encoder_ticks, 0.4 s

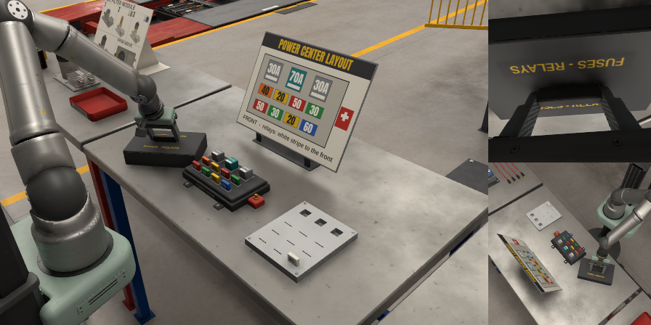R joints -69 36 -60 127 85 32 100, 503 173 66, 40 19 -90, -44 90 0, 69. Torso joints 521. Base. Camera -341 -796 767, 66 52 -54, 59 -80 -5
1265,2456,1369,3488,3018,2410,3188,69,521,0,0,2048

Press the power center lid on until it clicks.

1208,2411,1290,3478,2890,2428,3297,59,522,0,0,2048
